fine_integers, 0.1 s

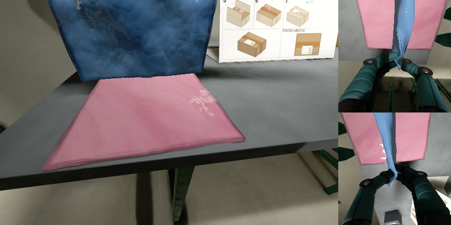R 435 -84 169, 1 0 -100, 100 0 1, 0, tips 0 -7 145, 12 4 146, -12 5 146. L 438 92 169, 1 1 -100, -100 0 -1, 0, tips 0 12 145, 12 -2 146, -12 -1 146. Base. Head -7 40. Camera 181 -10 129, 76 -9 -65, -12 -99 0
43550,-8422,16854,22173,22146,176,0,0,-711,14498,1152,413,14639,-1151,462,14618,43758,9242,16854,-22158,22100,0,0,0,1185,14474,1151,-162,14584,-1151,-85,14636,0,0,0,-1236,7048

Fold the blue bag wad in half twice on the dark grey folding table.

40091,-8963,16758,22211,22191,62,0,0,1823,12974,1151,-1514,13594,-1152,-1544,13588,40305,8755,16871,-22232,22188,37,0,0,-1227,13164,1151,1619,13584,-1152,1921,13494,-8,-7,0,-1217,7032
